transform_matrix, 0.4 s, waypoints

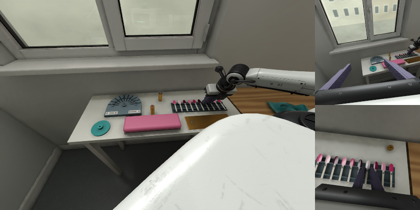R 303 -580 30, 32 -23 -92, -60 -80 0, 20. L 327 237 367, 70 -64 -33, -67 -74 2, 128. Base. Head -40 45. Camera 133 -52 468, 55 -45 -71, -64 -77 0
right matrix: 0.735 -0.600 0.316 0.303 -0.552 -0.800 -0.234 -0.580 0.393 -0.002 -0.920 0.030; gripper: 0.020
left matrix: 0.253 -0.669 0.699 0.327 -0.205 -0.743 -0.637 0.237 0.946 0.018 -0.325 0.367; gripper: 0.128
base: 0.000 0.000 0.000
head: -0.691 0.783

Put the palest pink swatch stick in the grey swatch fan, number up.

right matrix: 0.735 -0.600 0.316 0.303 -0.552 -0.800 -0.234 -0.580 0.393 -0.002 -0.920 0.029; gripper: 0.000
left matrix: 0.253 -0.669 0.699 0.327 -0.205 -0.743 -0.637 0.237 0.946 0.017 -0.325 0.367
head: -0.689 0.782
